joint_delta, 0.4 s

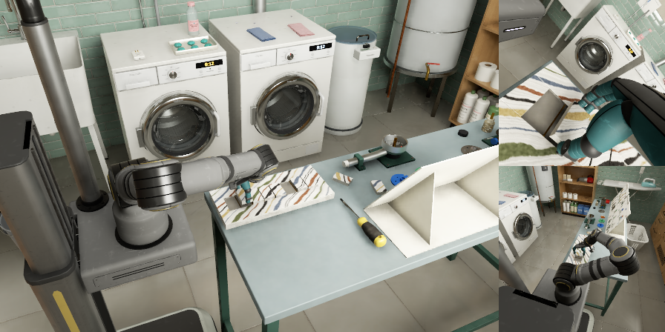R joints -93 -55 -94 128 -24 52 -79, 350 28 49, 1 0 -100, -2 100 0, 52, tips 12 7 105, 18 71 105, 4 71 105. Torso joints 537. Base. Camera 58 -805 823, 28 74 -61, 94 -35 -1

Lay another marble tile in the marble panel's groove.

R474508484487500508514485t499512499i500493500m500496499 B500500500
